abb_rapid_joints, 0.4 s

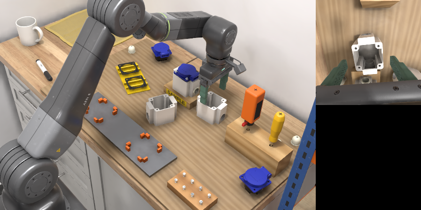R joints -4 51 59 0 70 88, 689 -27 110, 0 0 -100, -100 -9 0, 88. Torso joints 487. Base. Camera -132 -690 991, 49 56 -67, 75 -66 1
MoveAbsJ [-3.5,51.0,59.1,0.0,69.7,88.2], vmax, fine, tool0;
g_MoveTo 88.0;
Set_torso [486.5];
Set_base [0.0,0.0,0.0];

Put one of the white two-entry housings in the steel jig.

MoveAbsJ [-3.6,53.8,60.9,0.0,65.2,86.9], vmax, fine, tool0;
Set_base [0.0,0.2,0.0];
